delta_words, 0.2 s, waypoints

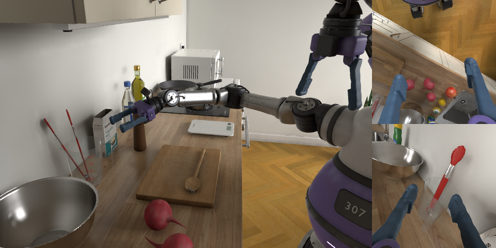R -223 365 889, -75 24 -62, -65 -9 75, 56. L 291 166 560, 0 100 0, 57 0 -82, 100. Camera 566, 0 38 92, 100 -1 0

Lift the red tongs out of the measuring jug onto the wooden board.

R left 36 up 6 near 5 tipnear 2 cw 6 tipright 2 L right 0 tipaway 0
